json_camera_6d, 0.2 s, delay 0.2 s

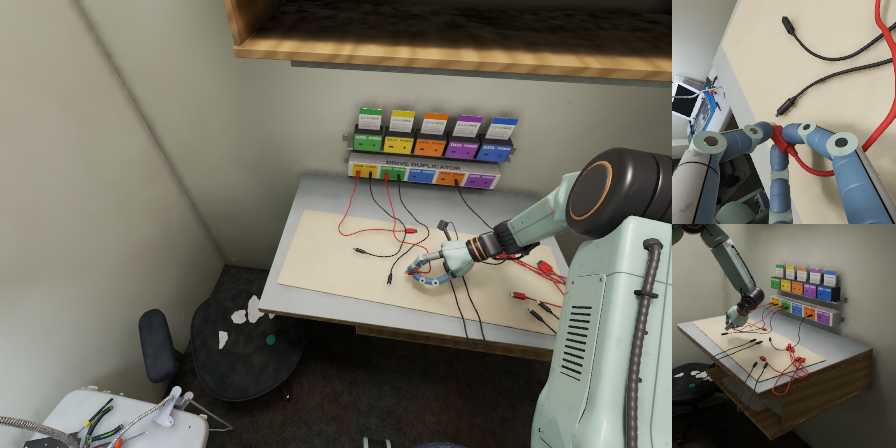R 221 131 763, -76 41 50, 65 50 58, 12, tips 0 -21 147, 11 1 144, -11 1 144. Base. Head 8 50. Camera 1555, 0 -64 -77
{"arm": {"position": [0.221, 0.131, 0.763], "rotation": [0.009, -0.765, 0.644, 0.646, 0.496, 0.580], "gripper": 0.012, "thumb": [0.000, -0.021, 0.147], "index": [0.011, 0.001, 0.144], "middle": [-0.011, 0.001, 0.144]}, "base": [0.000, 0.000, 0.000], "head": [0.141, 0.871]}

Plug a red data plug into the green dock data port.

{"arm": {"position": [0.221, 0.131, 0.763], "rotation": [0.009, -0.765, 0.644, 0.646, 0.496, 0.580], "gripper": 0.011, "thumb": [0.000, -0.021, 0.147], "index": [-0.009, -0.003, 0.132], "middle": [0.008, -0.003, 0.132]}, "base": [0.000, 0.000, 0.000], "head": [0.141, 0.872]}
